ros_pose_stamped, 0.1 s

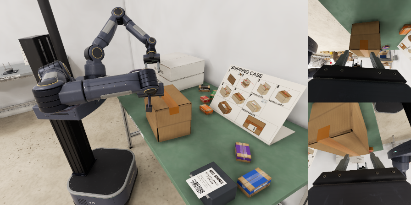R 520 -175 250, -13 75 -64, -99 -17 0, 66. L 457 179 250, 14 -76 -64, 98 18 0, 66. Base. Camera 693 -909 621, -19 86 -48, 98 17 -9
right_pose: {position: {x: 0.5197, y: -0.1752, z: 0.2501}, orientation: {x: -0.694, y: 0.583, z: 0.324, w: 0.271}}
right_gripper: {position: 0.0658}
left_pose: {position: {x: 0.4570, y: 0.1788, z: 0.2504}, orientation: {x: 0.581, y: 0.694, z: -0.273, w: 0.326}}
left_gripper: {position: 0.0662}
base: {forward: 0.0000, left: 0.0000, turn_left: 0.000}

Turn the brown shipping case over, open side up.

right_pose: {position: {x: 0.5193, y: -0.1753, z: 0.2504}, orientation: {x: -0.694, y: 0.583, z: 0.324, w: 0.272}}
left_pose: {position: {x: 0.4565, y: 0.1786, z: 0.2499}, orientation: {x: 0.580, y: 0.694, z: -0.273, w: 0.326}}
base: {forward: 0.0213, left: -0.0550, turn_left: 0.075}
